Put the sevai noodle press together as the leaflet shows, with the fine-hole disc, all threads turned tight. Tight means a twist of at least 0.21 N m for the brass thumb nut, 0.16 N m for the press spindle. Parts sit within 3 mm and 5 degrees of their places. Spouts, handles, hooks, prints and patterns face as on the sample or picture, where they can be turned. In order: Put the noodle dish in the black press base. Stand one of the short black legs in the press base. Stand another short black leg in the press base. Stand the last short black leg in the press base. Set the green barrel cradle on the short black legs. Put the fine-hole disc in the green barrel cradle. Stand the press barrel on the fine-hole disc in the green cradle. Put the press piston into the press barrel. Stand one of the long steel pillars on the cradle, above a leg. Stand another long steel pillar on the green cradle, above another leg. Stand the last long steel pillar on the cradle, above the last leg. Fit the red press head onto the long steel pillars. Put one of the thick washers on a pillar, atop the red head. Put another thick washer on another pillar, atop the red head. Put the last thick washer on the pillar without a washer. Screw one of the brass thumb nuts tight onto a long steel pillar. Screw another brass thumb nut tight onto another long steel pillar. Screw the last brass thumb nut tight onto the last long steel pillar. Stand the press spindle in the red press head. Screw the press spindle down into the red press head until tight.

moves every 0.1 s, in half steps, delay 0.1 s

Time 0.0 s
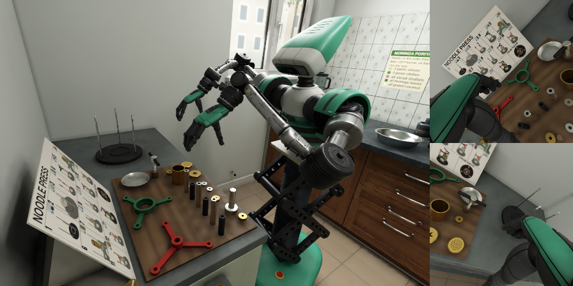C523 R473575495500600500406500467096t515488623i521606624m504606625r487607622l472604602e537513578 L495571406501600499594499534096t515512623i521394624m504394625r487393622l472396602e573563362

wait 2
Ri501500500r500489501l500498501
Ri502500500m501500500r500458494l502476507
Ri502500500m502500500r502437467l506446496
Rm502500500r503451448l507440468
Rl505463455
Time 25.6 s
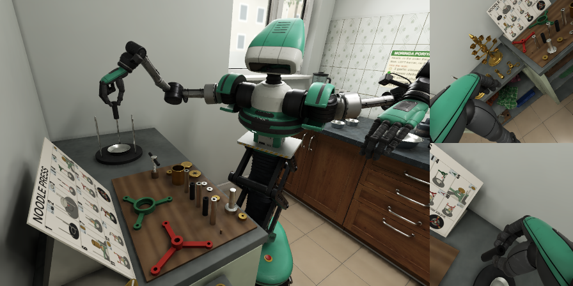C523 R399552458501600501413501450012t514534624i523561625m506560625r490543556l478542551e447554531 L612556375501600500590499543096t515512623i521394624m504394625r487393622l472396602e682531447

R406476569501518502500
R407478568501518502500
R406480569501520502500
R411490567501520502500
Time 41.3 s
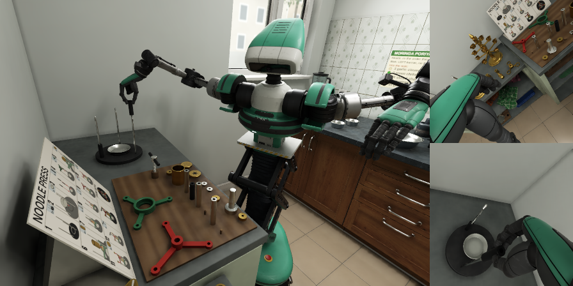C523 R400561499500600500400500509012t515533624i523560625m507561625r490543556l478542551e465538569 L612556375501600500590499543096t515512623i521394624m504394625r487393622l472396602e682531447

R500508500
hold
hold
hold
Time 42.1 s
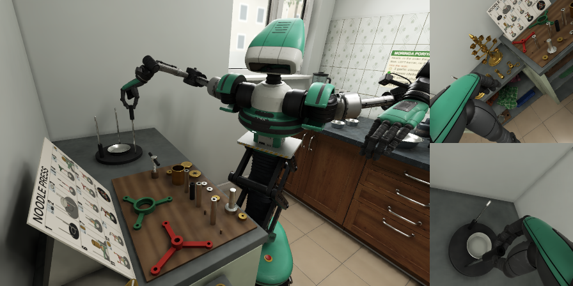C523 R400570499499600494400500509012t515533624i523560625m507561625r490543556l478542551e470536573 L612556375501600500590499543096t515512623i521394624m504394625r487393622l472396602e682531447

R503574507468500501500
R502572506466500502500
R502570506467500503500
R501572506468500503500e532508523
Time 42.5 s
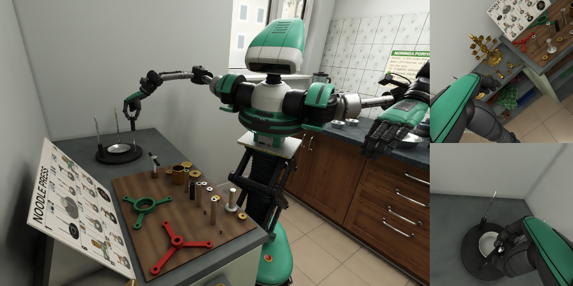C523 R400584500498596472400500509012t515533624i523560625m507561624r490543556l478542551e479534580 L612556375501600500590499543096t515512623i521394624m504394625r487393622l472396602e682531447

R502580504475500502500
R501588502483500501500
R500594500
R500592500
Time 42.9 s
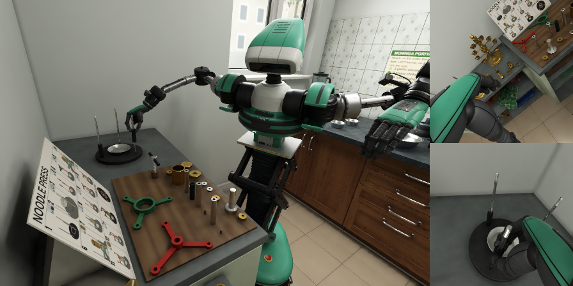C523 R400601501497592460400500508012t515533624i523560625m507560624r490543556l478542551e480536581 L612556375501600500590499543096t515512623i521394624m504394625r487393622l472396602e682531447

R502576499
R502556499t501507498i500497499m499497498
R501530497t500502500i500499500m500499500
R500514500t500499500i500501500m501500500
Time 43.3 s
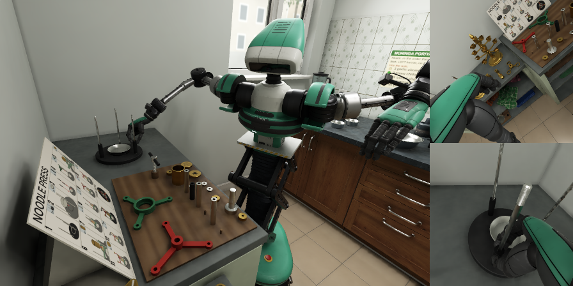C523 R401614501497592460400500508013t515533624i524560625m506561624r490543556l478542551e477538579 L612556375501600500590499543096t515512623i521394624m504394625r487393622l472396602e682531447

Rt500498500m501501500
Rt500498500i500502500m500502500
Rt500498500i500502500m500503500
Rt500495500i500506500m500505501r500499501l500499501
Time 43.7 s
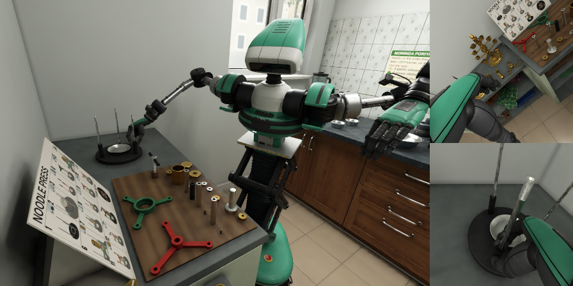C523 R401614501497592460400500508018t515531624i524563625m507563624r490543556l478542551e477538579 L612556375501600500590499543096t515512623i521394624m504394625r487393622l472396602e682531447

Rt500495500m500505501r500499502
Rr500498506l501498505
Rr500499504l501499503
R501488502t500497500i500503500m500502500r500499506l501499506
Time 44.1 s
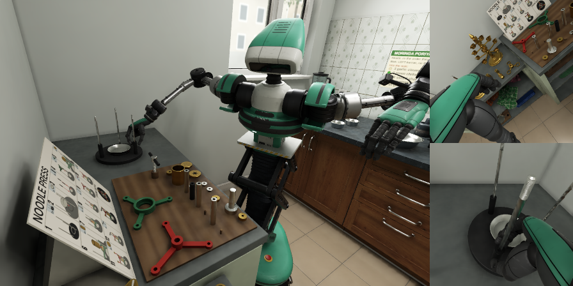C523 R401614501496592460400500508027t515526624i524568625m507568625r490541560l478540555e477538579 L612556375501600500590499543096t515512623i521394624m504394625r487393622l472396602e682531447

R500466504r500499505
R501434506l500499504e523490514
R500404504r500500502e526488515
R501386502e525486513
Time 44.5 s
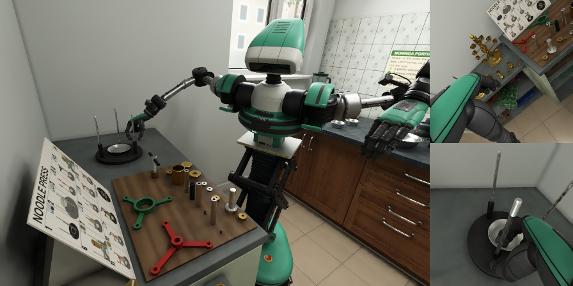C523 R401603501496592460400500509032t515523624i524570625m507570625r490540565l478539559e480536581 L612556375501600500590499543096t515512623i521394624m504394625r487393622l472396602e681531447

R500378500e519486509
R502378499e513492505
R502378499e508496503
R506388493500496500500
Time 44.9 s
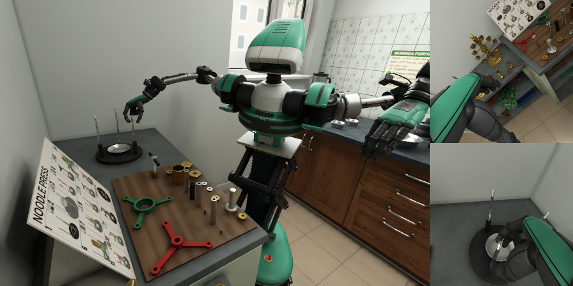C523 R401578501496592460400500509032t515523624i524571625m507570625r490540566l478539560e484534583 L612556375501600500590499543096t515512623i521394624m504394625r487393622l472396602e682531447

R517408479502492499500
R540440457506482499500
R563474434509472501500
R578504419512466502500
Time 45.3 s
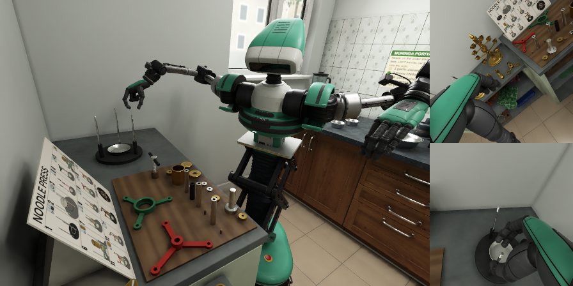C523 R408565493501593463400500498032t515523624i524571625m507570625r490540566l478539560e481534581 L612556375501600500590499543096t515512623i521394624m504394625r487393622l472396602e682531447

R582522412512466502500
R580530413512466502500
R580532413512464502500e453516468
R581536415512464502500e448520461
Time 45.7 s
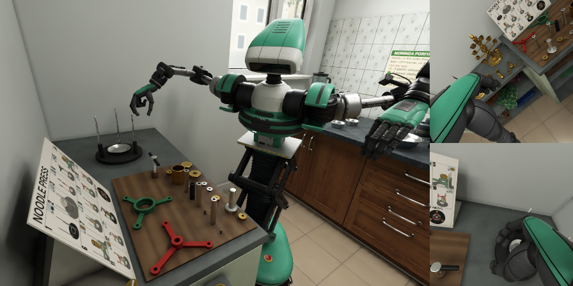C523 R422569478507595471403500477032t515523624i524571625m507570625r490540566l478539560e476534578 L612556375501600500590499543096t515512623i521394624m504394625r487393622l472396602e682531447

R581536415511464504500e445524452
R581534415511466504500
R583534414509466505500
R583534414509466505500
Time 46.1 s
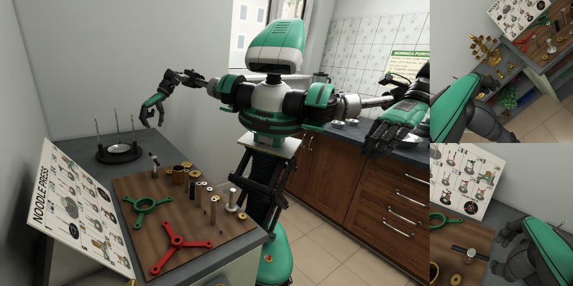C523 R440577459510598482413500451032t515523624i524571625m507570625r490540566l478539560e462541565 L612556375501600500590499543096t515512623i521394624m504394625r487393622l472396602e681532447

R583534414509464507500
R584534416509464507500
R584536416508466508500
R584536416508466508500e465552389
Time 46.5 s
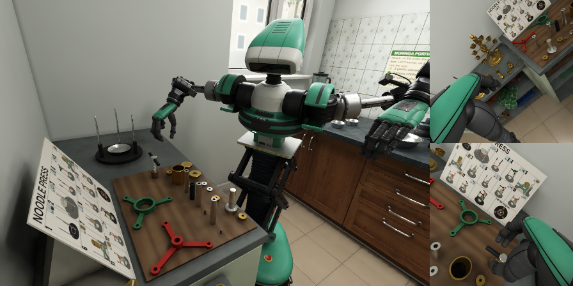C523 R457585442509599491427501432032t515523624i524571625m507570625r490540566l478539560e451551545 L612556375501600500590499543096t515512623i521394624m504394625r487393622l472396602e681531447

R583536414508466509500e475546380
R582538417507466510500e487544384
R581546420506466508500
R573558427504468509500
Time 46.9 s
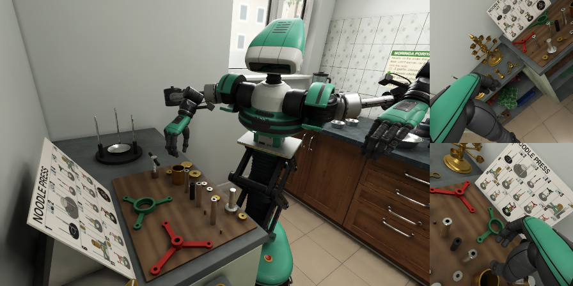C523 R473593425504600499445501416032t515523624i524571625m507570625r490540566l478539560e447561522 L612556375501600500590499543096t515512623i521394624m504394625r487393622l472396602e682531447

R564574436503474507500
R547578453502482506500
R526568476501490502500
R509546492498496501500
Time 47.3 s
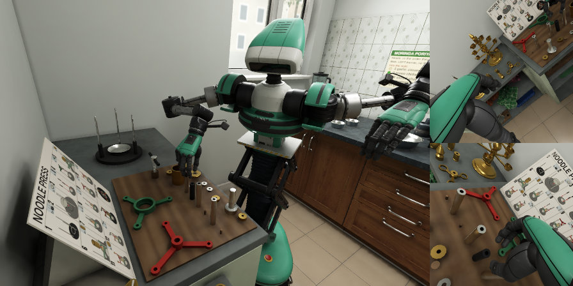C523 R483608415500600502458502409032t515523624i524571625m507570625r490540566l478539560e450569510 L612556375501600500590499543096t515512623i521394624m504394625r487393622l472396602e682531447

R502522499
R500506500
hold
hold
R500514500
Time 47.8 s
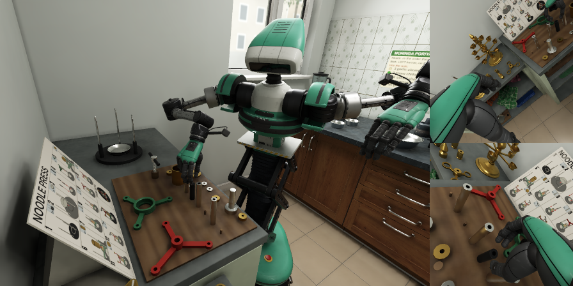C523 R483611415500600501458501409032t515523624i524571625m507570625r490540566l478539560e450570511 L612556375501600500590499543096t515512623i521394624m504394625r487393622l472396602e682531447

R500528500t500502500i500497500m499497500
R500536500t500508500i500492500m499492500
R498532501t500512500i500488500m500488500
R500520500t500506500i500494500m500499500
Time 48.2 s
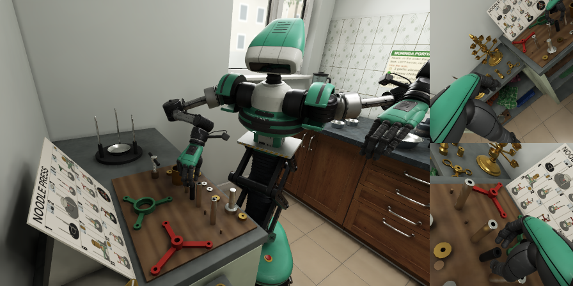C523 R483615415500600501458501409026t515526624i524567625m506566625r490540566l478539560e451572511 L612556375501600500590499543096t515512623i521394624m504394625r487393622l472396602e682531447

R498508501t500504499i499498499m500498499r500500499l501500499
R500500500t501507498i499498499m500497498r500500497l501501498
Rt501505498l501501497
Rt500503499i500498499m500498499r500500497
